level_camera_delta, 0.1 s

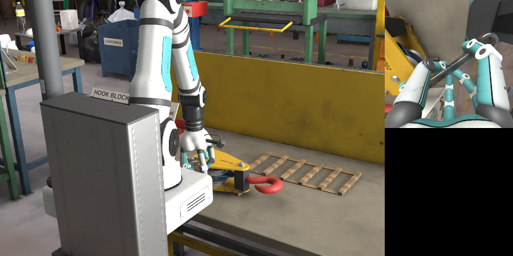R -15 720 1506, 1 100 0, -100 1 0, 17, tips 0 -17 147, 56 -24 149, 11 12 146, -9 14 146, -103 -34 137. Base. Camera 833, -1 35 94, 100 4 0

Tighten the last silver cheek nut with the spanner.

R481500498500518501486t500518490i499508500m495489494r501486493l495498496 B500500500
